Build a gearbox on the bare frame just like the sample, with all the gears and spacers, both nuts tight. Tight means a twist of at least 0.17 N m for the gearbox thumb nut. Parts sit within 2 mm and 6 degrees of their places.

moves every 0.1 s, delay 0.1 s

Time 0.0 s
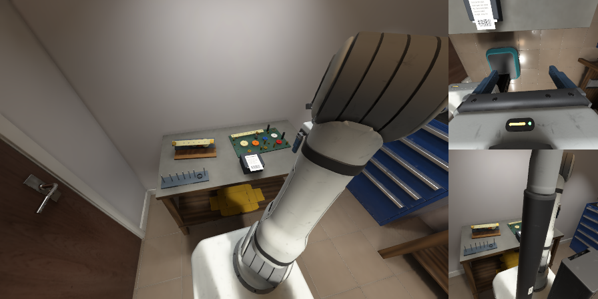C546 R590611365500600500597500525110e543516294 E486545

hold
B500500498
B500500492
B500500482
B500500470
R501500499 B500500458
B500500446
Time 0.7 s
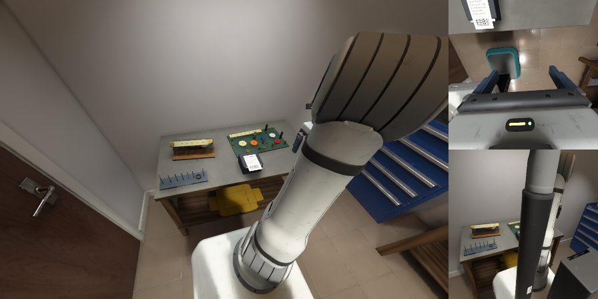C546 R590611365500600500597500525110e543516294 E486545

R501500500 B500499435
B500499425
B501499416
B500498407
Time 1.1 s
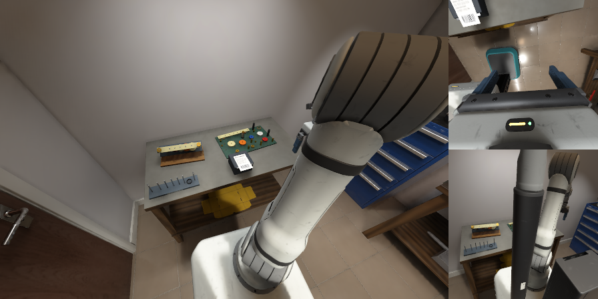C546 R590611365500600500597500525110e543516294 E486545

R501500500 B500498399
B500498393
R500500499500501500500 B501496387
R501501501 B501496382
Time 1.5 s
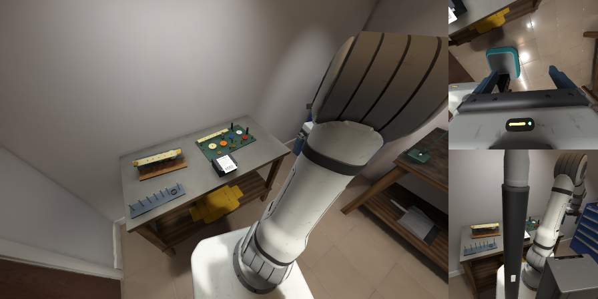C546 R591611365500600500597500525110e543516294 E486545

B500497380
B501495379
B501493380
R501501501 B499495379
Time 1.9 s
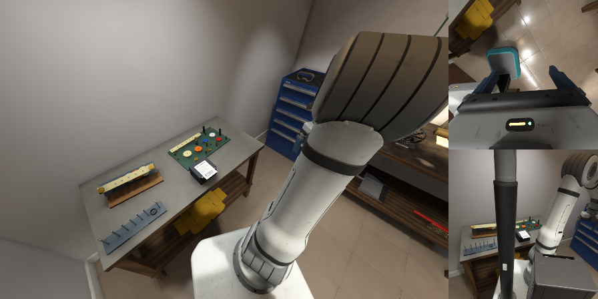C546 R591611365500600500597500524110e543516295 E486545

B499494381
B502490387
B502490395
B499494403
